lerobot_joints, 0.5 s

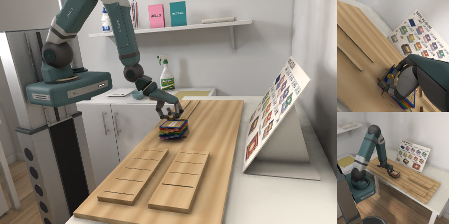R joints -21 34 139 -34 -1, 452 164 57, 5 1 -100, 93 36 6, 5, tips 19 33 106, 18 60 108, 7 45 69. Torso joints 723. Base. Camera 992 -649 414, -53 79 -31, 84 53 -9
{"j1.pos": -20.7, "j2.pos": 34.1, "j3.pos": 139.2, "j4.pos": -33.6, "j5.pos": -0.6, "grip.pos": 5, "thumb_x.pos": 19.3, "thumb_y.pos": 32.7, "thumb_z.pos": 106.3, "index_x.pos": 18.1, "index_y.pos": 60.0, "index_z.pos": 107.9, "middle_x.pos": 6.7, "middle_y.pos": 44.7, "middle_z.pos": 69.2, "t1.pos": 722.9, "forward.pos": 0.0, "left.pos": 0.0, "turn_left.pos": 0.0}

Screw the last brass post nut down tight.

{"j1.pos": -20.7, "j2.pos": 34.2, "j3.pos": 139.2, "j4.pos": -33.6, "j5.pos": -0.6, "grip.pos": 7, "thumb_x.pos": 6.9, "thumb_y.pos": 32.1, "thumb_z.pos": 106.3, "index_x.pos": 28.8, "index_y.pos": 61.5, "index_z.pos": 108.1, "middle_x.pos": 6.7, "middle_y.pos": 44.7, "middle_z.pos": 68.5, "t1.pos": 722.9, "forward.pos": 0.0, "left.pos": 0.0, "turn_left.pos": 0.0}
